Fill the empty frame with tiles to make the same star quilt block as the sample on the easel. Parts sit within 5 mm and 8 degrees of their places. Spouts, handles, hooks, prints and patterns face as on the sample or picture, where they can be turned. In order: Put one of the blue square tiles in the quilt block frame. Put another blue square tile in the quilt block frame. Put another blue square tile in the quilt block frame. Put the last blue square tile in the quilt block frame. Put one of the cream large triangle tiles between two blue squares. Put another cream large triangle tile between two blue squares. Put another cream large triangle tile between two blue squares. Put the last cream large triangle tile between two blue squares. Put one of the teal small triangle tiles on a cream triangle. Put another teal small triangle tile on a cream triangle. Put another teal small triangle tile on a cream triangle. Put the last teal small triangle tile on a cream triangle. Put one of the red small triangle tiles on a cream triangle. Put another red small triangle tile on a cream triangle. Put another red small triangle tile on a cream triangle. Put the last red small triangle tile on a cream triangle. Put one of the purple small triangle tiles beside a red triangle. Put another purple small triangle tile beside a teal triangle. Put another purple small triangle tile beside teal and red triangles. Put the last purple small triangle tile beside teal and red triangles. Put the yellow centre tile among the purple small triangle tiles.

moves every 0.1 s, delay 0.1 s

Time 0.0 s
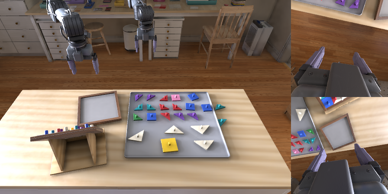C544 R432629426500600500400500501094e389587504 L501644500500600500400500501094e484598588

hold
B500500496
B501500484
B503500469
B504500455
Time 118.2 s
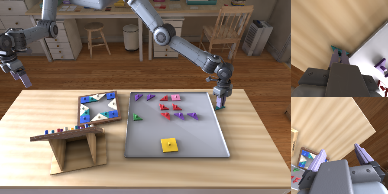C544 R347648433500600500420500559094e356617519 L606691432510598485415500447012e526611484

L493483500
L485479501500499501500
L473480502500498501500
L463482502500497500500
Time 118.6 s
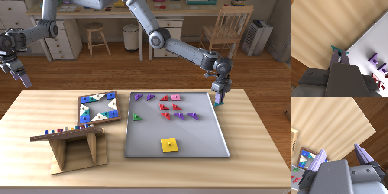C544 R347648433500600500420500559094e356617519 L600683432510598485416500446012e517620487

L454488503500496500500
L448493503500496500500
L446497503500495501500
L445500503501494501500
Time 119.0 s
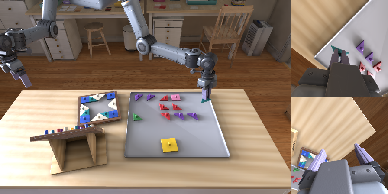C544 R347648433500600500420500559094e356617519 L577679434511598485420500440012e499631495

L445501503501493500500
L445501504500492500500
L446501504500492501500
L447501503500492501500
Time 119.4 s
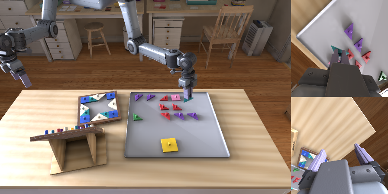C544 R347648433500600500420500559094e356617519 L553679435513598487427500431012e486637509

L447501503500492500500
L446501503500492500500
L446500503500492501500
L447500502500492501500
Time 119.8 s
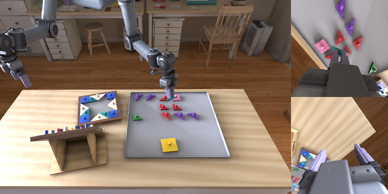C544 R347648433500600500420500559094e356617519 L526679437514598489438500422012e484638523

L447500502500492500500
L446500503500492500500e524494517
L447500503500492501500e526493509
L447501502500492501500
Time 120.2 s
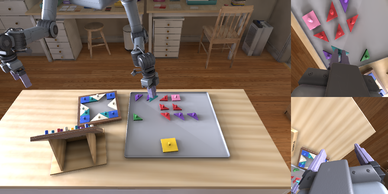C544 R347648433500600500420500559094e356617519 L505679438516598490447500415012e494635532

L446501502500492501500
L446500502500493500500
L447501502500493500500
L447502502500493500500
